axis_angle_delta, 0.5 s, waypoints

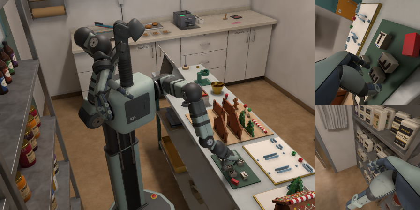R 483 -286 623, 60 29 -74, 26 -95 -16, 81, tips 13 -10 103, 18 89 104, 3 90 105, -11 90 102. L 497 276 26, -24 10 -97, -38 -93 0, 27, tips 13 -12 104, 13 -67 105, 5 -36 63, -8 -34 56. Base. Camera 1103 -620 1048, -68 52 -53, 63 77 -6

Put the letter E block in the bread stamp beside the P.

right position: 0.0 0.0 0.0; rotation: 0.01 -1.00 -0.04 0.1
left position: 0.0 0.1 -0.7; rotation: -0.01 -1.00 0.02 0.2; gripper: 2.1; thumb: 0.0 -0.6 0.0; index: 0.0 0.5 0.0; middle: -0.1 0.0 0.0; ring: 0.0 -0.1 0.0
base: 0.0 0.0 0.0
